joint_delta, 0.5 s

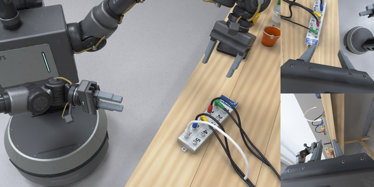R joints 109 -10 -105 111 4 -60 22, 427 284 811, 51 86 0, 0 0 -100, 34. L joints -15 145 -14 64 -52 87 42, 447 588 909, 21 -37 -90, -86 -50 0, 75. Torso joints 326. Camera 966 197 1497, -62 18 -76, 28 96 0

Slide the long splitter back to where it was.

done
